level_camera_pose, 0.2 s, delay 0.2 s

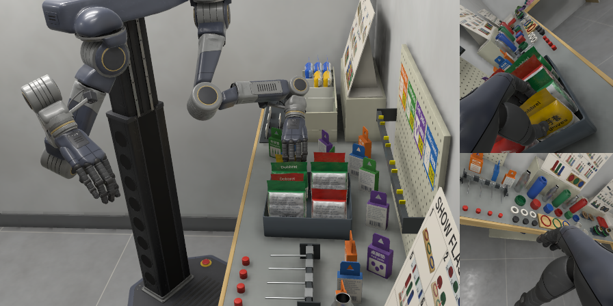R -351 600 993, 0 100 -1, 77 0 -64, 96, tips 15 -12 123, 21 106 124, 4 106 125, -13 107 122, -28 104 102. L 113 795 1363, -3 98 -19, 17 19 97, 26, tips 15 -27 124, 21 -67 125, 4 -67 125, -13 -68 121, -28 -70 109. Base. Camera 1708, -4 48 88, 100 9 0
R412650498500600499577500436096t500500500i500500500m500500500r500500500l500500500 L528699591497598481517519597026t500500500i500500500m500500500r500500500l500500500 B500500500

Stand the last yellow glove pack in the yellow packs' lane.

R412650498499600499576500436096 L528703591497598481517519597025t500501500i500501500r500499500l500499500
